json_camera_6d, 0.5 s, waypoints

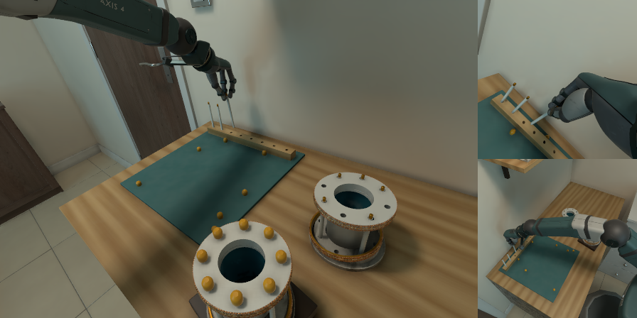R -42 -198 744, 21 73 65, 53 -64 55, 0, tips 15 39 124, 21 50 126, 4 55 125. Base. Camera 425, -13 -81 -57
{"arm": {"position": [-0.042, -0.198, 0.744], "rotation": [-0.823, -0.230, 0.520, 0.529, -0.644, 0.552], "gripper": 0.000, "thumb": [0.015, 0.039, 0.124], "index": [0.021, 0.050, 0.126], "middle": [0.004, 0.055, 0.125]}, "base": [0.000, 0.000, 0.000]}

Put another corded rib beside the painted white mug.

{"arm": {"position": [0.033, -0.158, 0.577], "rotation": [-0.676, -0.350, 0.649, 0.701, -0.577, 0.419], "gripper": 0.000, "thumb": [0.015, 0.041, 0.125], "index": [0.021, 0.050, 0.126], "middle": [0.004, 0.054, 0.125]}, "base": [0.000, 0.000, 0.000]}
